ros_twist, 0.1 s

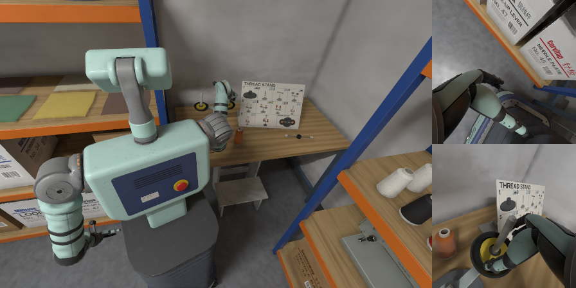R 470 -563 969, 40 -3 -91, 0 -100 4, 43, tips 14 1 104, 13 77 106, 5 37 55. L 195 261 505, 6 -90 -43, -42 -42 81, 81, tips 13 10 103, 18 -89 104, 3 -89 105. Base. Camera -426 37 1657, 61 -36 -70, -46 -89 6

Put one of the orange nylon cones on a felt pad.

right_twist: {linear: {x: 0.004, y: -0.003, z: 0.210}, angular: {x: 0.00, y: 0.00, z: 0.00}}
right_gripper: {position: 0.044}
right_thumb: {thumb_x: 0.000, thumb_y: 0.000, thumb_z: 0.000}
right_index: {index_x: 0.000, index_y: 0.000, index_z: 0.000}
right_middle: {middle_x: 0.000, middle_y: 0.003, middle_z: 0.027}
left_twist: {linear: {x: 0.000, y: 0.000, z: 0.000}, angular: {x: 0.00, y: 0.00, z: 0.00}}
left_gripper: {position: 0.081}
left_thumb: {thumb_x: 0.000, thumb_y: 0.000, thumb_z: 0.000}
left_index: {index_x: 0.000, index_y: 0.000, index_z: 0.000}
left_middle: {middle_x: 0.000, middle_y: 0.000, middle_z: 0.000}
cmd_vel: {linear: {x: 0.000, y: 0.000}, angular: {z: 0.00}}
